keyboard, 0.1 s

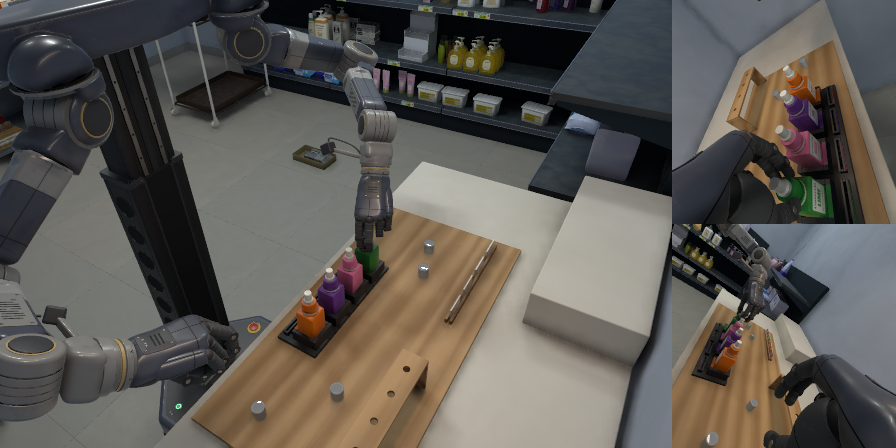R -203 572 410, 27 94 20, 75 -34 57, 36, tips 15 22 124, 24 72 125, 6 72 125, -10 40 66, -22 40 59. L 32 687 802, 1 100 0, 14 0 99, 19, tips 16 -31 123, 23 -65 125, 5 -65 124, -10 -40 62, -21 -39 56. Base. Camera 803, -3 63 78, 100 5 0

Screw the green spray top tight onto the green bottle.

R> x1 L> r1 e9 x16 ring 0 0 -2
